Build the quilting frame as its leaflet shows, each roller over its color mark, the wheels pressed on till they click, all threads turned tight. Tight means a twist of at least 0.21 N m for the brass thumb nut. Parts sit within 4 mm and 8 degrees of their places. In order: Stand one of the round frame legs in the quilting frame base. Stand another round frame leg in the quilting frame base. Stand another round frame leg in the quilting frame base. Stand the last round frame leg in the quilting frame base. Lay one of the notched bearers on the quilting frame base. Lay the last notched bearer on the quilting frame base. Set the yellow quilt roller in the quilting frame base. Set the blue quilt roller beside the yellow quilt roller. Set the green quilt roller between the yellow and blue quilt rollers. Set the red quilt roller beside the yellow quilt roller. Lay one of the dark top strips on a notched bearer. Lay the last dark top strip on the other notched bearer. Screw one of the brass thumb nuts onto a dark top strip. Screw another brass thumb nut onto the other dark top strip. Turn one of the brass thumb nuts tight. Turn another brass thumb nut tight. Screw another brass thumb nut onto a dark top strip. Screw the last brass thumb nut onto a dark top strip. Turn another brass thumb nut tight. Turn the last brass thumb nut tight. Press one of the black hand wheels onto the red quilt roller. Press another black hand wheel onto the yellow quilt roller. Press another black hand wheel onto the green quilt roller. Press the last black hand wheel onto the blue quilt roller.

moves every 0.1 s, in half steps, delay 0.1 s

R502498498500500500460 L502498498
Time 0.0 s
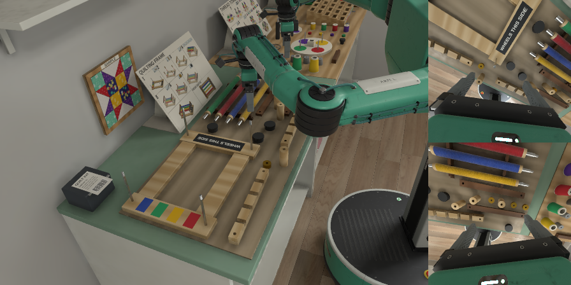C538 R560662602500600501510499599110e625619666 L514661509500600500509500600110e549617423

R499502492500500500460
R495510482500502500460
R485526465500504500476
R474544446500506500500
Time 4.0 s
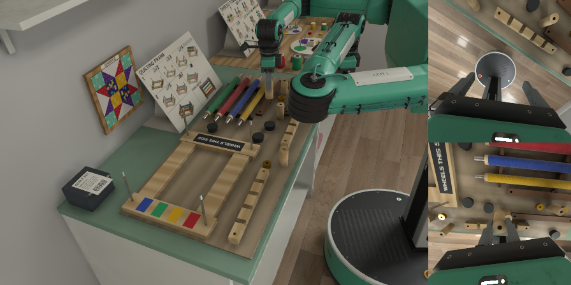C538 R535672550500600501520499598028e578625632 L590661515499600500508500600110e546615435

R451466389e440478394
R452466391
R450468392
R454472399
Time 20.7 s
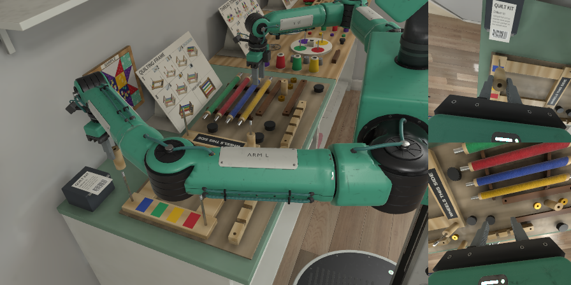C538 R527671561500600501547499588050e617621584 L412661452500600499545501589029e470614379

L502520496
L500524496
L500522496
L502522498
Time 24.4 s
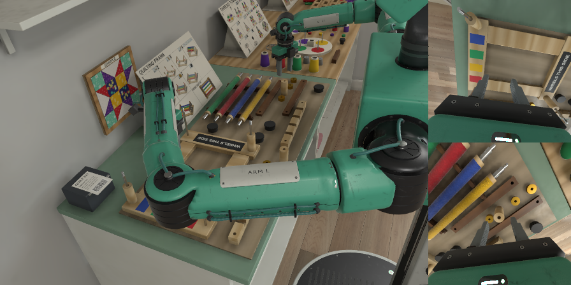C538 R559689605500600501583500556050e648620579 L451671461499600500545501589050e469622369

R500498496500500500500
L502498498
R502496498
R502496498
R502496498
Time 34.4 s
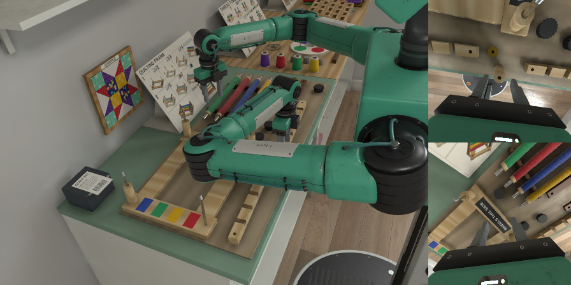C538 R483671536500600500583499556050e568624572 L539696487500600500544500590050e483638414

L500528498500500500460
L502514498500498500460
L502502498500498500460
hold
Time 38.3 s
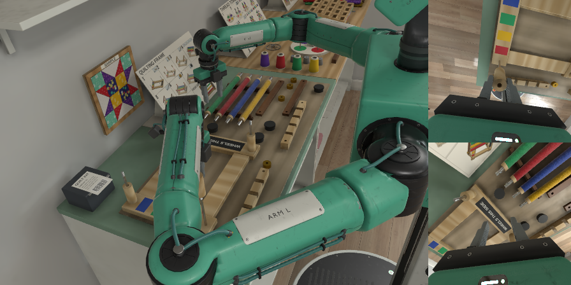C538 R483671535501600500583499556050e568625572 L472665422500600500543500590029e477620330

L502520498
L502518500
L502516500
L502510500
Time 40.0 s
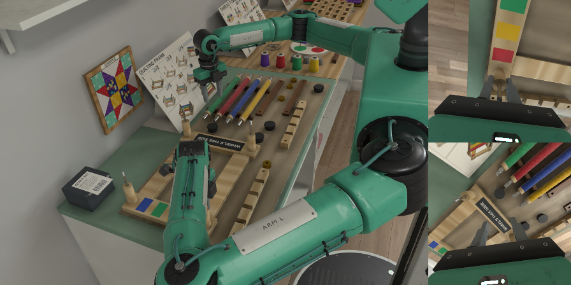C538 R483671535501600500583499556050e568624572 L472697422499600500543500590029e478634329

L504500500
hold
L504500500500500498521
hold
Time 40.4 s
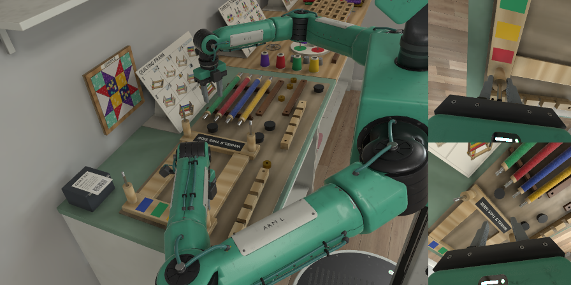C538 R483671535500600500583499556050e568624572 L472698422499600500543500590030e478634329

hold
hold
L500494500
L500482500
L502464500500504502496
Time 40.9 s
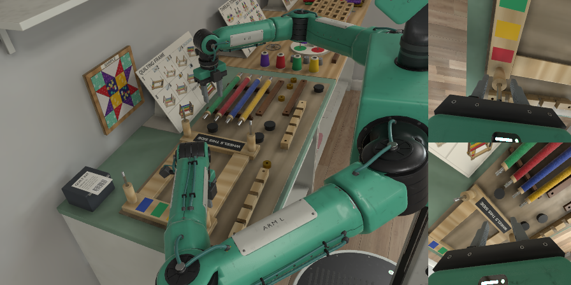C538 R483671535501600500583499556050e568624572 L472698422500600500543500590050e478634329

L504432500500520500500
L512406499500538500500
L530394504500558500500e492452505
L555404510500572500500e489450519
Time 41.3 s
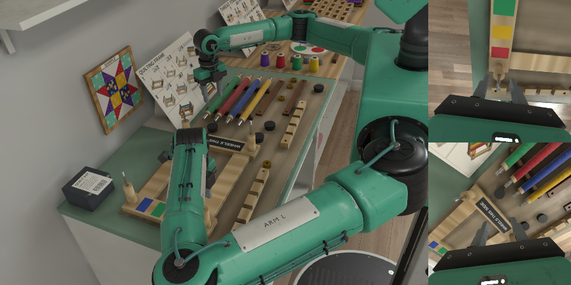C538 R483671535501600500583499556050e568624572 L473684422500600501556500583046e478629329

L583452516500578500500
L602510518498578500500
L594560517498576500500
L575590514500578500500
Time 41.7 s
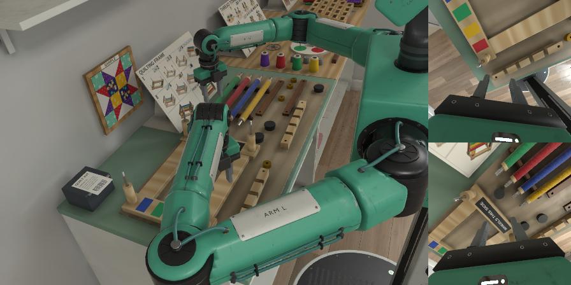C538 R483671535501600500583499556050e568625572 L489674426500600500592500540046e475623334

L549602508500578498500
L526600504500576498500e503544514
L512576501502564500500
L504544500502548500500
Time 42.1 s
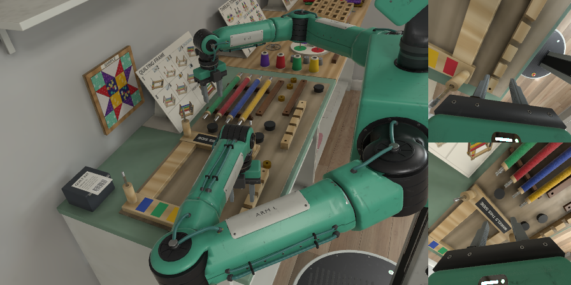C538 R483671535501600500583499556050e568624572 L500695428500600499598500482046e475634340

L502520498500528500500
hold
hold
hold
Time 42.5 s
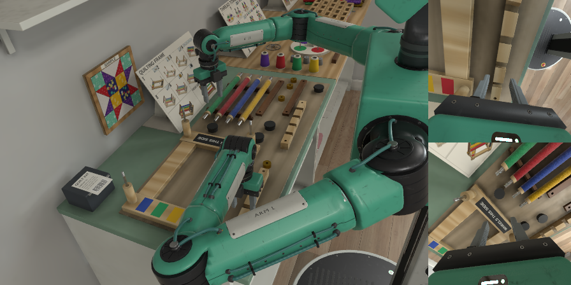C538 R483671535500600500583499556050e568624572 L501701428500600500591500459046e475636340

hold
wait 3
L500512498
L500528498
L502542498
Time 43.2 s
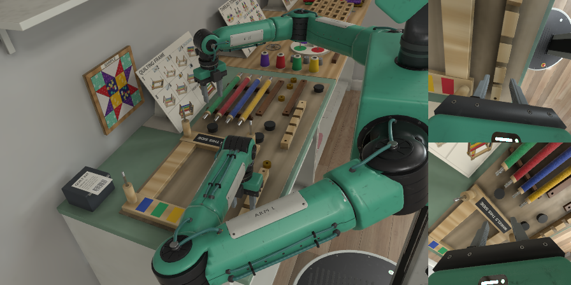C538 R483671535500600500583499556050e568624572 L501702428500600500592500460046e475637340

L502548500
L502540500
L502528498500500502460
L502514498500500502460
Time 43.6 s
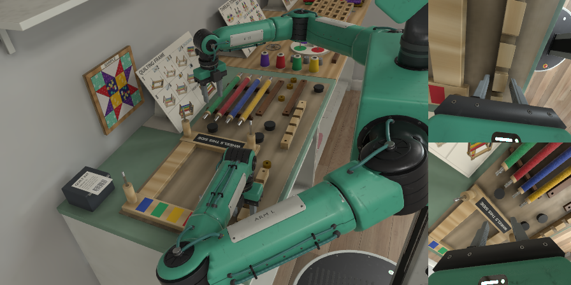C538 R483671535501600500583499556050e568624572 L501712428500600500592500460046e476642340

L502504500502500500460
L502500500502500500473
L502496500
L500476500
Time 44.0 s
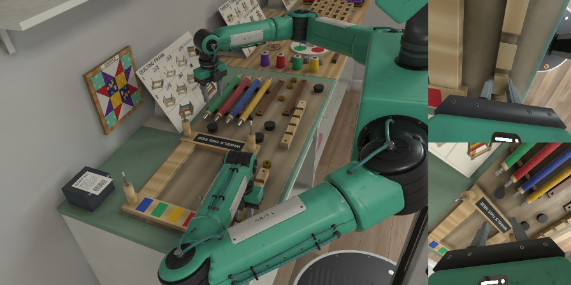C538 R483671535500600500583499556050e568624572 L501714428500600500592500460028e477643340

L494450502500494500500
L472424506500462500500e492462497
L449404510500426500500e492454495
L429400515500404500500e492456497
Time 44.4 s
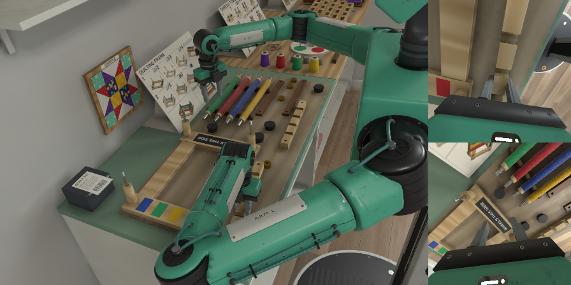C538 R483671535501600500583499556050e568624572 L498704429499600500596501471028e476638339

L417404518502396500500e492458507
L409408521502392500500
L407414521500392500500
L404420523500398500500
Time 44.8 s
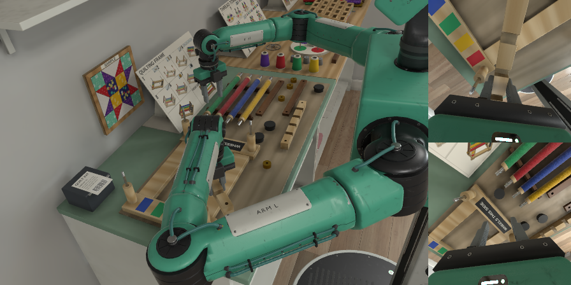C538 R483671535501600500583499556050e568625572 L480683432500600500589500546028e474629340

L409434521502414502500
L431466515502448502500e494480523
L457498509
L482508503
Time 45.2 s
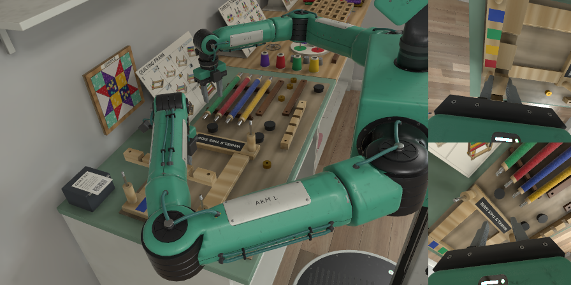C538 R483671535501600500583499556050e568625572 L461670437501600500545500589028e472623344

hold
L502498498500500502500
hold
L502500498
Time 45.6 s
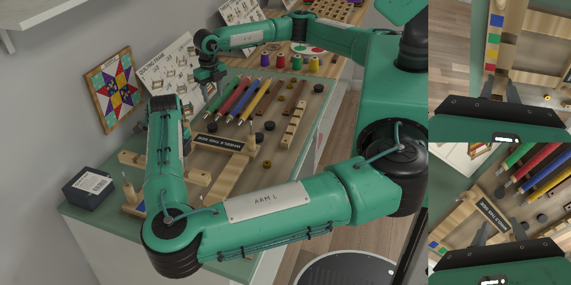C538 R483671535500600500583499556050e568625572 L458671437500600500544500590028e472623345

L497504486
L490508475
L485512467
L485516467
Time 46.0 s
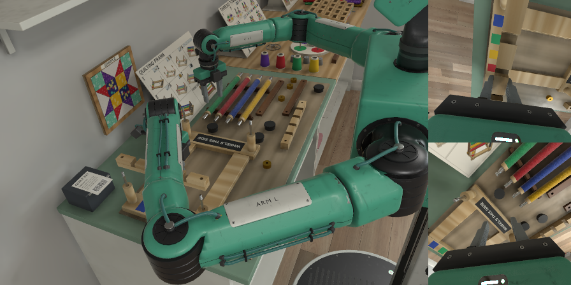C538 R483671535501600500583499556050e568625572 L456673434500600500544500590028e473624343

L492518481
L498516494
L502514500
L502512500
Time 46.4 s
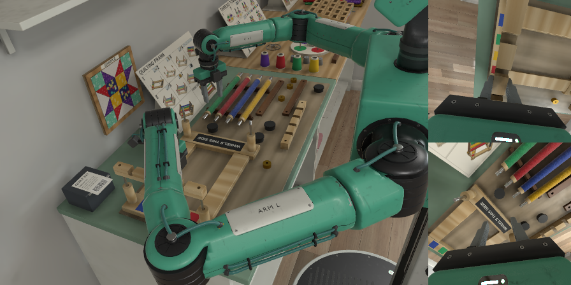C538 R483671535501600500583499556050e568625572 L455677430500600500544500590028e474626339

L502506500
L502500498
hold
hold
L502502500
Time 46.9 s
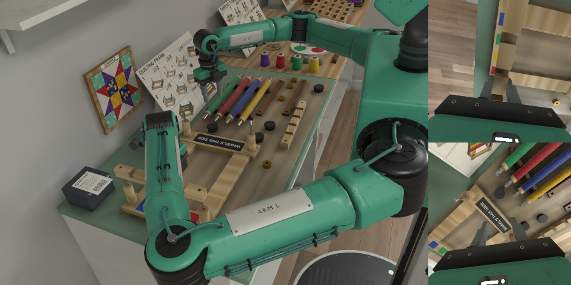C538 R483671535501600500583499556050e568625572 L455679430500600500544500590028e474627339

L502508500
L500510504
L500506506
L502502498
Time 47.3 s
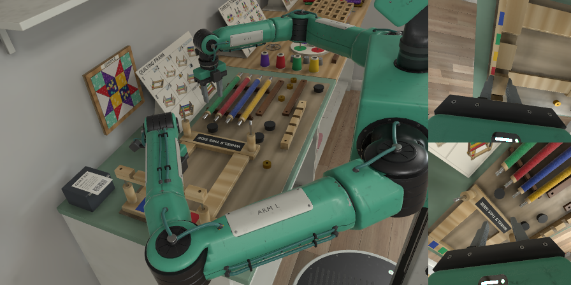C538 R483671535501600500583499556050e568625572 L455681430500600500544500590028e474628339

L503502490
L499500492
L496498496
L502498500
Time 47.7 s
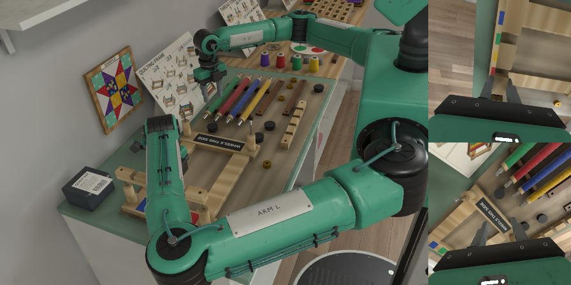C538 R483671536501600500583499556050e568625572 L455681430500600501544499590028e474628338

L508498501
L506498502
L500500498
L500506498
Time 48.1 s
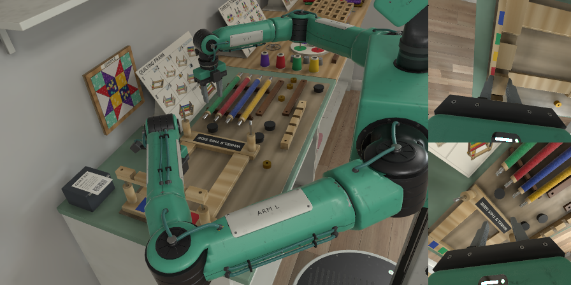C538 R483671535501600500583499556050e568625572 L455682430500600500544500590028e474628339

L500510498
L502508498
hold
hold
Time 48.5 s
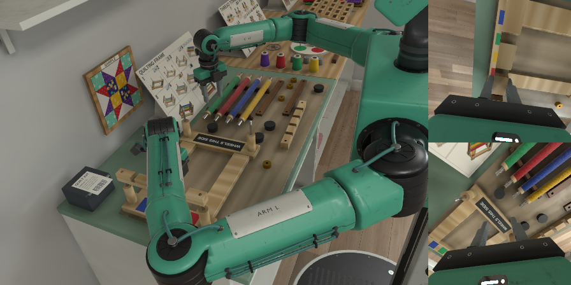C538 R483671535501600500583499556050e568625572 L455684430500600500544500590028e474629339

hold
L502516500
L500534500e500514504
L500538500e500514504
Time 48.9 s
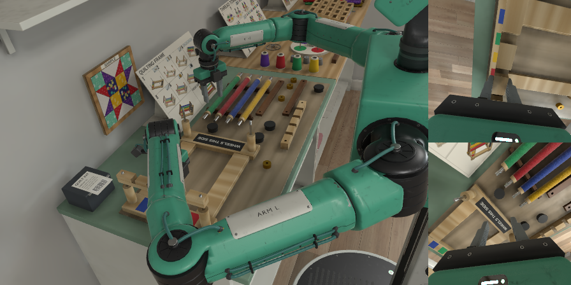C538 R483671535500600500583499556050e568625572 L455687430500600500544500590028e474630339

L502528500e500510504
hold
L502502500
hold
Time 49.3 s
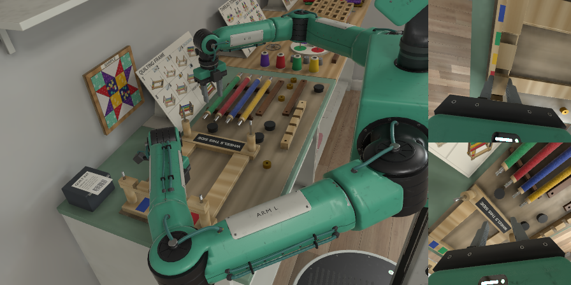C538 R483671535500600500583499556050e568625572 L455691430500600500544500590028e474632339

hold
R518504497500510500496 L502504498500500500518
R540510495500522500500 L502500498
R572520493500532500500 L502486500
R599528488500540500500 L506462500
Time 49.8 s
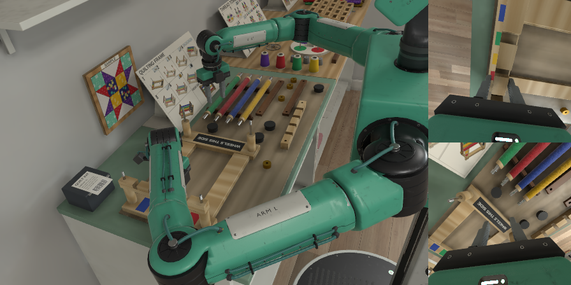C538 R487672535500600501587499549046e571626573 L455692430500600500544500590045e474632339

R619534485500544500500 L525434488
R627536484500544498500 L548416474
R629538484500544498500 L575426460
R627540484500542500500 L598450448500502500500e516474451
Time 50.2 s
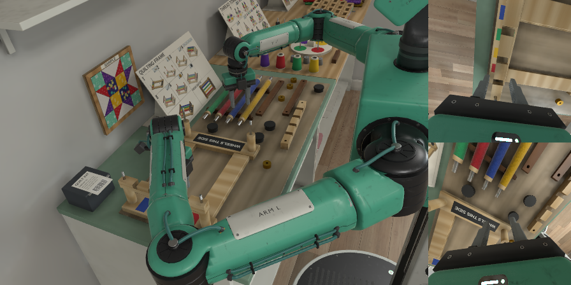C538 R511680533500600501598499520046e590629580 L460679428500600500544500590046e475627336

R625542484500542500500e601502512 L604472444
R625546484500544498500e599494506 L600486446
R613550485500544498500 L575494460500502498500
R599556488500542498500 L548500474
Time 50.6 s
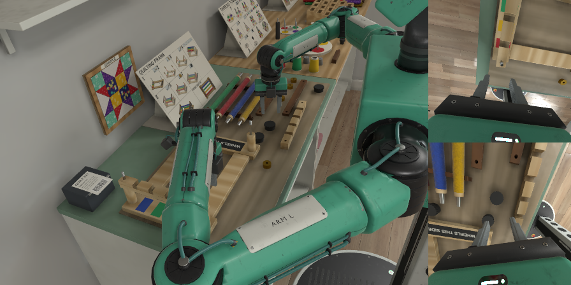C538 R538689530500600501599500487046e613630583 L481671417499600500545500589046e479623324

R564550493500536500500 L523500488
R530538496500528500500
R510520497
R504506498500504498500
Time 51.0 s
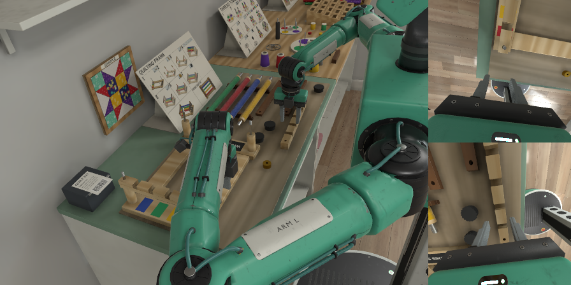C538 R553700528500600501592500461046e626630583 L487671414500600500545500589046e481623322

hold
hold
R502512498
R502526498 L502500498
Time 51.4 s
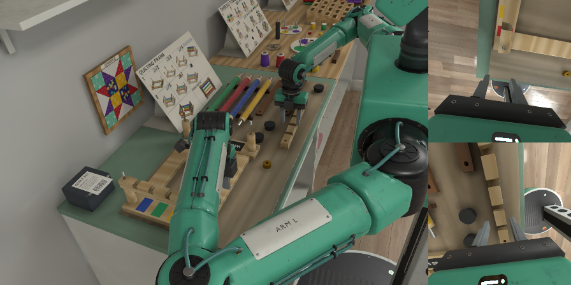C538 R553701528501600501591499459046e626631583 L487671414500600500546500589046e481623322

R504540498
R504546498
R502540498
R502528498500500502460
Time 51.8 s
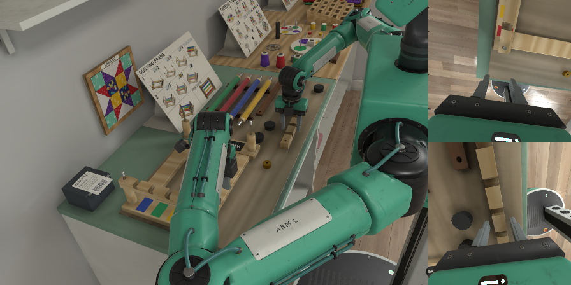C538 R553709528501600500591499459046e625634583 L487672414500600500546500589046e481623322

R502514498500500502460
R502502498500500500462
hold
hold
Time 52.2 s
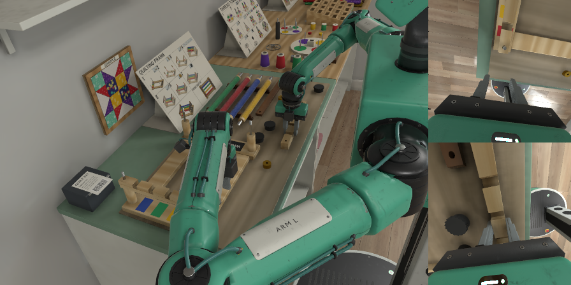C538 R553713528501600500591499459028e624635583 L487672414500600500546500589046e481623322

R500484498
R496466498500496500500
R478440496500480500500
R453420492500462500500
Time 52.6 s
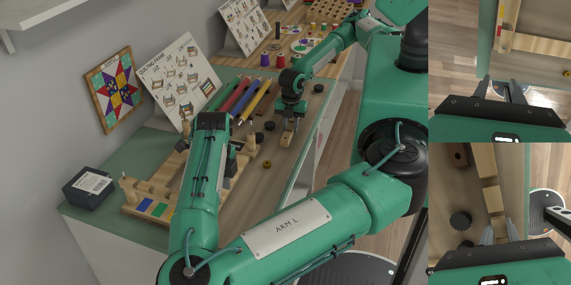C538 R552708528501600500593499462028e625634583 L487672414500600500546500589046e481623322

R429414487500442500500e424486504
R411418487500428500500
R401426486500424500500
R396432484500424500500
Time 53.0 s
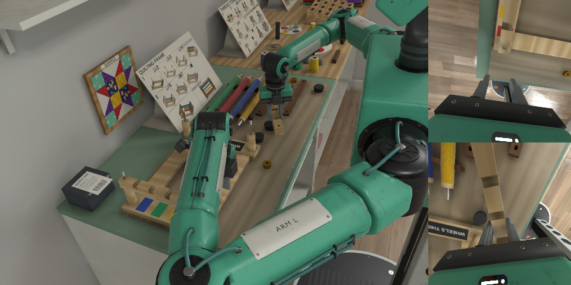C538 R535691525501600500600499508028e611631583 L487672414500600500546500589046e481623322

R398434484500424502500
R398436484500422502500
R403442485502424502500
R411450485502426502500
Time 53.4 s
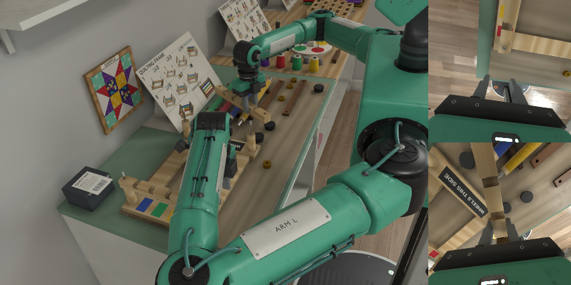C538 R513677522501600500579499561028e588629580 L487672414500600500546500589046e481623322

R435466489500436502500e440484479
R463482495500450502500e463486485
R486492499500472502500
R498496498
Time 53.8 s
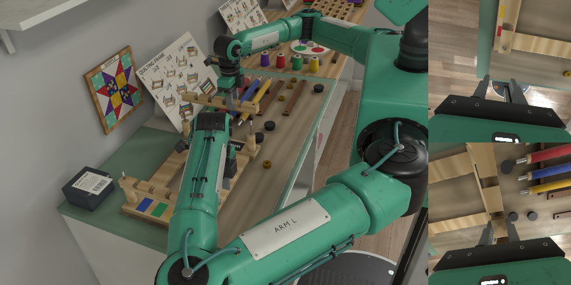C538 R500671520501600500545499589028e575625575 L487672414500600500546500589046e481623322

hold
R502498500
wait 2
R493504483
R483512465502502502500
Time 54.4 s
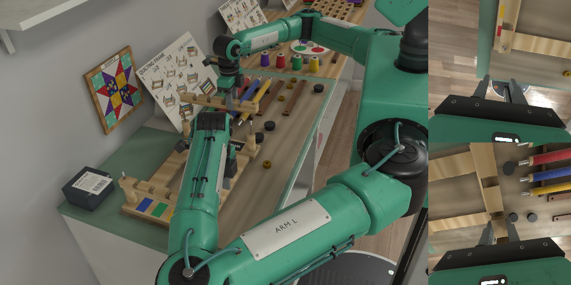C538 R500671520501600500544499590028e574625575 L487672414500600500546500589046e481623322

R483520467
R490524481
R497522492
R502516498
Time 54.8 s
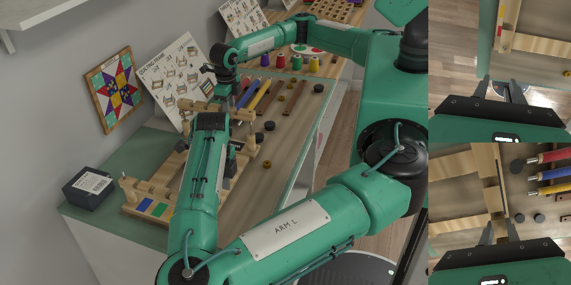C538 R496675514501600501545499589028e569627572 L487672414500600500546500589046e481623322

R504508500
R502502500
hold
hold
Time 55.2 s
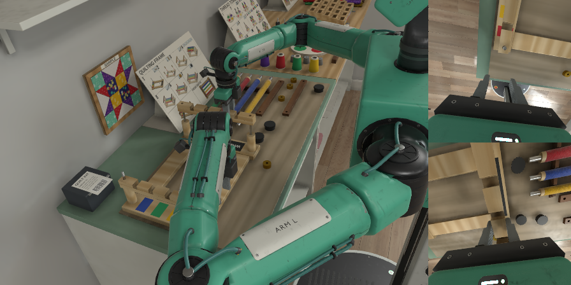C538 R496678514500600501545499589028e569629572 L487672414500600500546500589046e481623322

R502502500
R502508500
R500510504
R500506504
